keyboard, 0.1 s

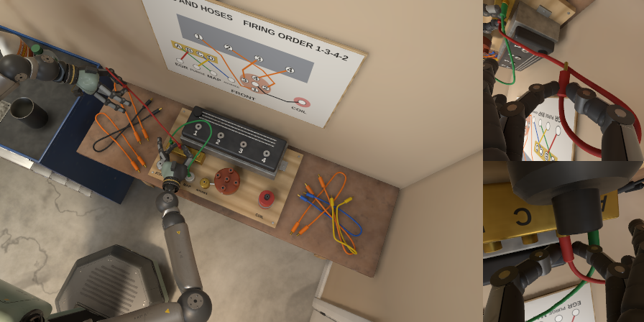R -232 1218 428, 9 30 95, -99 -10 13, 10, tips 0 -11 142, 23 78 145, 0 17 148, -23 78 145. L -403 1034 580, 75 66 11, -18 4 98, 4, tips 0 11 143, 23 -78 145, 0 -11 146, -23 -77 146. Base. Camera 1309, 0 96 29, 100 0 0

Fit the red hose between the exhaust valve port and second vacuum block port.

R> z15 thumb 0 -5 1 index 0 7 -4 middle 0 3 0 ring 0 7 -4 L> x4
